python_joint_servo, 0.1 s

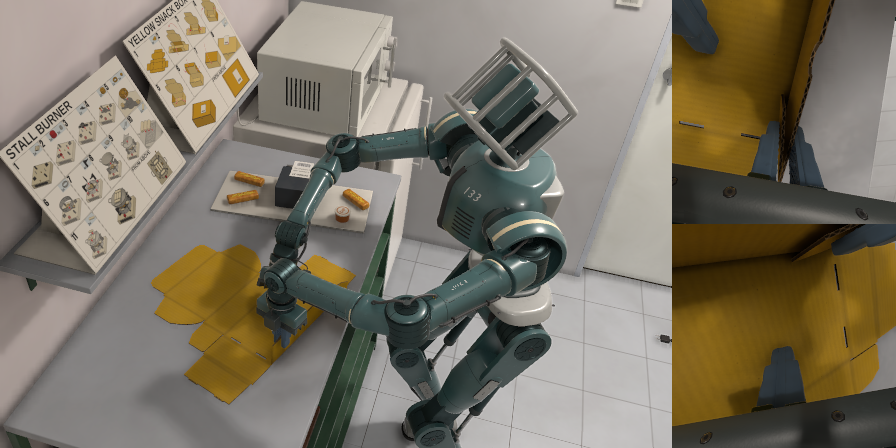R joints 78 16 -97 72 -101 43 -77, 579 37 16, 31 45 -83, 60 59 55, 0. L joints 85 26 -94 71 -92 82 -89, 558 153 51, 0 0 -100, -72 70 0, 12. Torso joints 402. Base. Camera 666 1218 1308, -16 -75 -64, -99 16 5
right.servo_j([1.356, 0.275, -1.693, 1.264, -1.755, 0.757, -1.339])
right.gripper.move(0.000)
left.servo_j([1.476, 0.462, -1.642, 1.239, -1.614, 1.435, -1.561])
left.gripper.move(0.012)
torso.move(0.402)
base.move(0.000, 0.000, 0.000)

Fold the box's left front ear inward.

right.servo_j([1.326, 0.249, -1.697, 1.221, -1.727, 0.753, -1.375])
left.servo_j([1.475, 0.458, -1.642, 1.228, -1.614, 1.433, -1.568])
left.gripper.move(0.006)
torso.move(0.401)
